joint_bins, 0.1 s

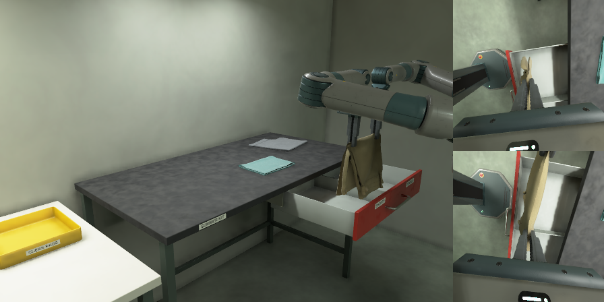R joints 105 33 -92 123 -77 89 -1, 478 -108 1062, 2 0 -100, 100 1 2, 8. L joints 103 29 -88 120 102 -91 1, 488 80 1062, 2 0 -100, 100 0 2, 7. Torso joints 708. Base. Camera -172 1426 1432, 69 -67 -27, -70 -72 -2

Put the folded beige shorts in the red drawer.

123 128 124 129 122 126 129 8 123 128 124 130 122 131 130 11 128 128 128 128
